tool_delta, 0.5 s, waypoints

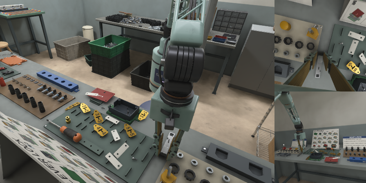R 121 506 377, 1 100 0, -90 1 45, 30. Base. Camera 1386, 3 56 83, 100 -5 0

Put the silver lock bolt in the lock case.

R500500496500500500480 B500500500
